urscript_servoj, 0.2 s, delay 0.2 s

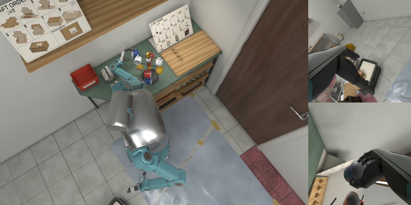R joints -26 17 58 88 -57 -92 37, -136 -690 972, -95 -1 -30, -13 -88 45, 51, tips 15 14 124, 25 80 125, 6 79 125. L joints -46 33 1 108 6 -21 27, 189 360 734, 0 0 -100, -100 0 0, 96, tips 15 12 123, 21 -106 124, 4 -106 125. Torso joints 391. Base. Camera -9 413 2586, -9 -35 -93, -94 33 -3
servoj([-0.4591, 0.2992, 1.0169, 1.5398, -1.0020, -1.6068, 0.6443]) # right
rq_move(119) # right
set_thumb([0.015, 0.014, 0.124]) # right
set_index([0.025, 0.080, 0.125]) # right
set_middle([0.006, 0.079, 0.125]) # right
servoj([-0.8021, 0.5728, 0.0108, 1.8873, 0.1119, -0.3656, 0.4671]) # left
rq_move(0) # left
set_thumb([0.015, 0.012, 0.123]) # left
set_index([0.021, -0.106, 0.124]) # left
set_middle([0.004, -0.106, 0.125]) # left
set_torso([0.391])
set_base([0.000, 0.000, 0.0000])

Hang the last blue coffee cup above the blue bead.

servoj([-0.3927, 0.3941, 1.1316, 1.2335, -1.0011, -1.6127, 0.7996]) # right
rq_move(158) # right
set_thumb([0.015, 0.031, 0.122]) # right
set_index([0.024, 0.072, 0.124]) # right
set_middle([0.006, 0.071, 0.123]) # right
set_base([0.000, 0.000, -0.0001])
